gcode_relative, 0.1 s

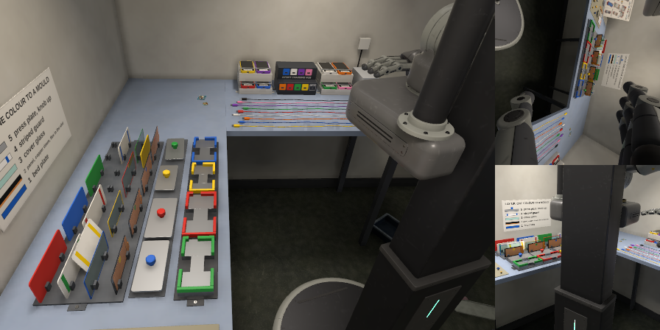R 363 -114 303, 0 85 -52, -1 52 85, 152, tips 0 -92 176, 30 90 178, 0 90 178, -30 90 178. Base. Camera -428 612 712, 76 -27 -59, -31 -95 4

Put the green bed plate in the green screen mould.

G91 G1 X-2.0 Y15.3 Z4.2 A3.9 B-0.1 C-0.1 S152.3
